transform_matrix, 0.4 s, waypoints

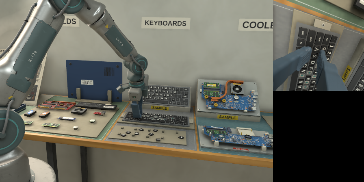R 616 -46 32, 27 11 -96, 87 40 29, 18. Base. Camera -217 -658 427, 77 58 -27, 60 -80 2
matrix: -0.417 0.868 0.268 0.616 0.909 0.402 0.114 -0.046 -0.009 0.291 -0.957 0.032; gripper: 0.018
base: 0.000 0.000 0.000

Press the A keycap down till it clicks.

matrix: -0.396 0.901 0.177 0.609 0.908 0.413 -0.071 -0.049 -0.137 0.133 -0.982 0.034
